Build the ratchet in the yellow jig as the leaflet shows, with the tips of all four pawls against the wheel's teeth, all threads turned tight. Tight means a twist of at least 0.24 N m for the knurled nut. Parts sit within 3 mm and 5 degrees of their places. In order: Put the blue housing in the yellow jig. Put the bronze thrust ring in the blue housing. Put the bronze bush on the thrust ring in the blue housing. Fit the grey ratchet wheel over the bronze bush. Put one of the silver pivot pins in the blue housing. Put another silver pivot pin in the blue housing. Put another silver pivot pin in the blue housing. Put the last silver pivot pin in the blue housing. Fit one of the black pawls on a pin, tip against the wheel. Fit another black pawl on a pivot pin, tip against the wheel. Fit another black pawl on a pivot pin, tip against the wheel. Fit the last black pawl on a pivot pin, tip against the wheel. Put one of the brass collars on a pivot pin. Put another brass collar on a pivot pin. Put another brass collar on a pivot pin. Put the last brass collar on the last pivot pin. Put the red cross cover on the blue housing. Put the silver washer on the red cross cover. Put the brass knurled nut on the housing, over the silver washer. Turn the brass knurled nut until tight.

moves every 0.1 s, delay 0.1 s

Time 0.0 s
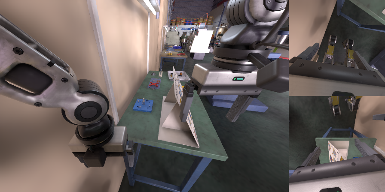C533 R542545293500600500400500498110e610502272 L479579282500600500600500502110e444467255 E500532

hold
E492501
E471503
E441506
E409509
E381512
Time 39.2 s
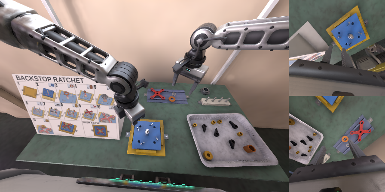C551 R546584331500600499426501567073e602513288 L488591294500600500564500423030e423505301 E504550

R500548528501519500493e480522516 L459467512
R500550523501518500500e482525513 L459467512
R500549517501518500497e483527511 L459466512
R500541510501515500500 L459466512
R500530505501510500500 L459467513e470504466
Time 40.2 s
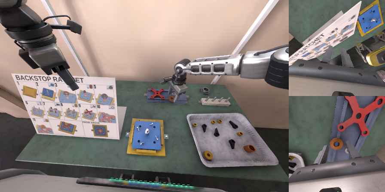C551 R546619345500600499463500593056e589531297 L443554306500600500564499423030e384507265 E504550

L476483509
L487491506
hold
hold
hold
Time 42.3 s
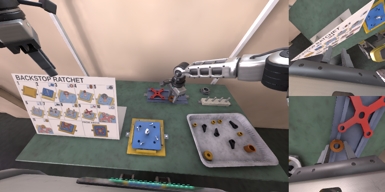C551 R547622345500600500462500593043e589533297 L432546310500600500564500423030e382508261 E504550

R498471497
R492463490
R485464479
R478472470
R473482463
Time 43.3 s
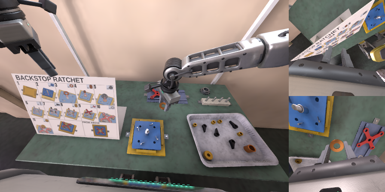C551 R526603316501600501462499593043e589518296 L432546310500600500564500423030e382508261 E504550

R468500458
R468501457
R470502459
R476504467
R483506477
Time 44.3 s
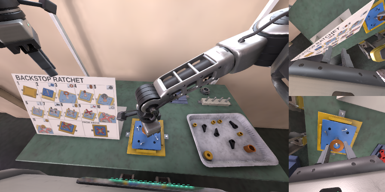C551 R506605288500600500462500593043e569519302 L432546310500600500564500423030e382508261 E504550

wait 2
R501501500
R501503501
R501505501
R501505500
R501505500
R500506500
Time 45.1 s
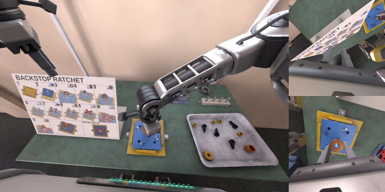C551 R506607289500600500463500593043e570520302 L432546310500600500564500423030e382508261 E504550

R500506500
R500505500
R500505500e496500500
R500505500
R500505500
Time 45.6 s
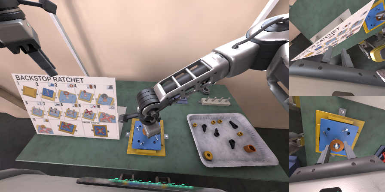C551 R506610289500600500462500593043e569521303 L432546310500600500564500423030e382508261 E504550

R500505500
R500505500
R499506500
R500506500
R500506500
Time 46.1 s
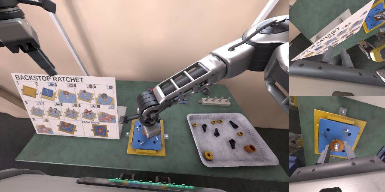C551 R506612289500600500462500593043e568523303 L432545310500600500564500423030e382508261 E504550

R500505500
R500505500
R500505500
R500505500
R500505500
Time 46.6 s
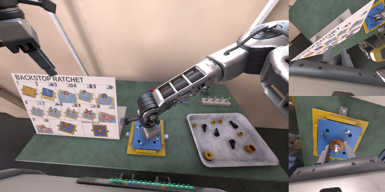C551 R506615289500600500462500593043e567525303 L432545310500600500564500423030e382508261 E504550

R500505500
R500506500
R500506500
R500504500
hold
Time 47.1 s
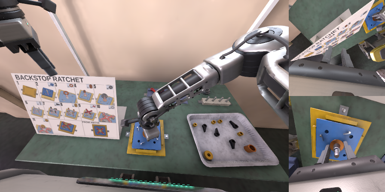C551 R506618289500600500462500593043e567527303 L432545310500600500564500423030e382508261 E504550

hold
R500501500501500500510
hold
R501501499500500500500
hold
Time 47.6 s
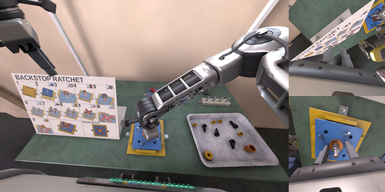C551 R506619289500600501463499593052e567527303 L432545310500600500564500423030e382508261 E504550

R500493499
R500480499
R501469500
R502464501500501500500
R512469501500506500500
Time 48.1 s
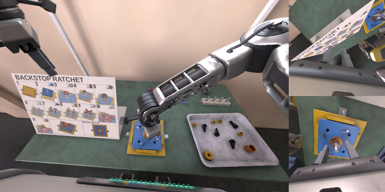C551 R507611289500600501463499593053e569522303 L432545310500600500564500423030e382508261 E504550

R529481501500512500500e532482491
R542490502500515500500e542487487
R548495502499517500500e548491482
R549499501499518500497
R549500502500518500500
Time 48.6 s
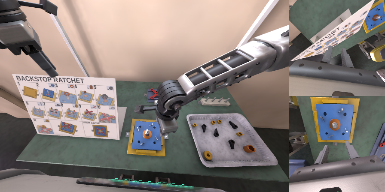C551 R523602290500600501484499599053e587515297 L432546310500600500564500423030e382509261 E504550

R550500501500518499500
R550500500500518499500
R549500498500518500500e548514455
R549500498500518500500e547520448
R550500496500518499497e541520444
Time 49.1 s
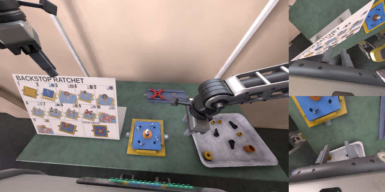C551 R550601290500600501518499598050e615517277 L432546310500600500564500423030e382509261 E504550

R550500494500518499500e533520441
R549500492500518499500e526519439
R549500491500518500500e519517437
R549500490500518500500
R549500488500518499500
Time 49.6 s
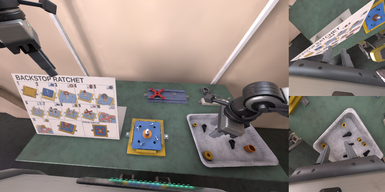C551 R577601287500600501550500586047e632527244 L432546310500600499564500423030e382508261 E504550

R548501487500518499497
R547501486500518500500
R547503485499518500500
R547506485499518499500
R543513486500517499500
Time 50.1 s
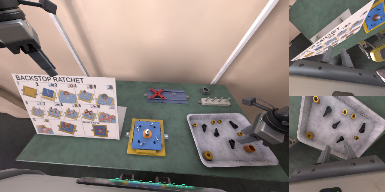C551 R604602280500600500577500564044e632534215 L432546310500600500564500423030e382508261 E504550

R537522489500517500500
R526527492500515500497e497504492
R514525496500511499500
R505517499500507499500
R501508499
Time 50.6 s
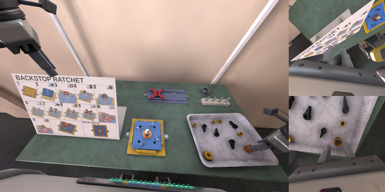C551 R621613275500600500592500540041e630536207 L432546310500600500564500423030e382508261 E504550

hold
hold
hold
hold
R500501501500503500500
R500503500500506500500
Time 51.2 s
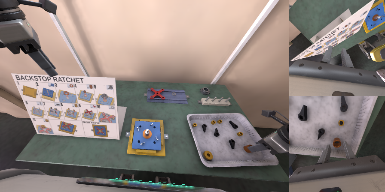C551 R621615275500600500593500538041e631536207 L432546310500600500564500423030e382508261 E504550

R500504500500508500500e501497501
R500503500501508500500e501495502
R500503500501507500500
R500505499500507501500
R501510500
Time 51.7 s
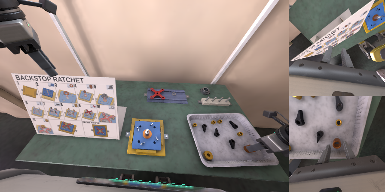C551 R621616275500600500597500525041e631534208 L432546310500600499564500423030e382508261 E504550

R501514500500502500500
R500510500
hold
hold
R500500500500500500460
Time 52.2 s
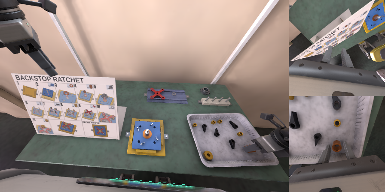C551 R621621275500600500598500521041e632534210 L432546310500600500564500423030e382508261 E504550

hold
hold
hold
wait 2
R500486500
R498470501
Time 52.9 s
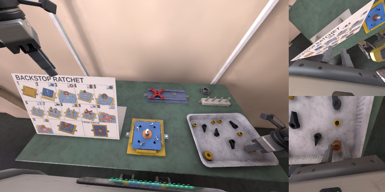C551 R621621275500600500598500521028e632534210 L432546310500600500564500423030e382508261 E504550

R490461503500501500500
R480459506500503500500
R468467511500503500500
R457478514499503500500
R451488516499503500500
